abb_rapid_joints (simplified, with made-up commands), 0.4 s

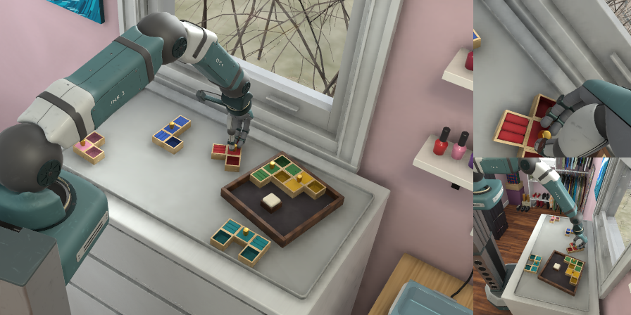R joints 16 72 68 22 -9, 667 -170 48, -33 0 -94, 93 -14 -32, 14, tips 16 32 124, 24 62 125, 7 61 125. Torso joints 980. Base. Camera -573 -545 1222, 70 21 -69, 34 -94 6
MoveAbsJ [16.5,72.4,67.7,21.7,-9.1], v10, fine, tool0;
g_MoveTo 14.4;
Set_thumb [15.5,32.3,124.3];
Set_index [23.7,62.3,124.9];
Set_middle [6.8,61.2,125.0];
Set_torso [980.2];
Set_base [0.0,0.0,0.0];

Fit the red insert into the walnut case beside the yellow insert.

MoveAbsJ [16.5,72.7,67.6,21.4,-9.1], v10, fine, tool0;
g_MoveTo 0.0;
Set_thumb [15.5,40.6,121.5];
Set_index [22.7,59.1,124.3];
Set_middle [6.1,57.6,123.5];
